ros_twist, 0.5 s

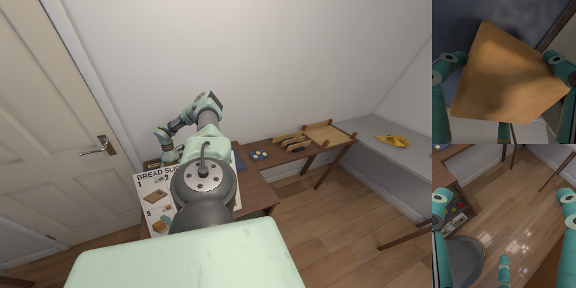R 434 -61 410, 48 56 -67, 54 -80 -28, 142, tips 0 -82 147, 71 41 147, -71 41 147. L -101 628 75, 3 -22 -97, 93 -36 11, 109, tips 0 65 148, 53 -30 147, -53 -30 147. Base. Head 80 40. Camera 38 86 710, 13 75 -65, 98 -17 0

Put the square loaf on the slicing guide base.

right_twist: {linear: {x: 0.000, y: 0.000, z: 0.000}, angular: {x: 0.00, y: 0.00, z: 0.00}}
right_gripper: {position: 0.142}
right_thumb: {thumb_x: 0.000, thumb_y: 0.000, thumb_z: 0.000}
right_index: {index_x: 0.000, index_y: 0.000, index_z: 0.000}
right_middle: {middle_x: 0.000, middle_y: 0.000, middle_z: 0.000}
left_twist: {linear: {x: 0.000, y: -0.001, z: 0.039}, angular: {x: 0.00, y: 0.00, z: 0.00}}
left_gripper: {position: 0.091}
left_thumb: {thumb_x: 0.000, thumb_y: 0.000, thumb_z: 0.000}
left_index: {index_x: 0.000, index_y: 0.000, index_z: 0.000}
left_middle: {middle_x: -0.002, middle_y: -0.001, middle_z: -0.001}
cmd_vel: {linear: {x: 0.000, y: 0.000}, angular: {z: 0.000}}
head: {pan: 0.00, tilt: 0.00}
